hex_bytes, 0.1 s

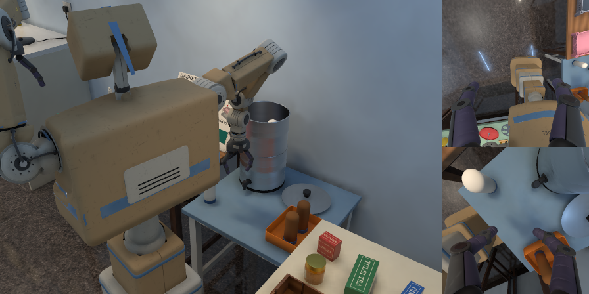R 64 943 1395, 0 100 0, 97 0 25, 63, tips 0 -40 146, 0 39 146. L -605 485 1148, 0 100 0, 76 0 65, 126, tips 0 75 146, 0 -74 147. Base. Camera 1145, 0 51 86, 100 0 0

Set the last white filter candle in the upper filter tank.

8DE7187F38048027957FB800800800800800800800800800800800800000800800800800800800800800800
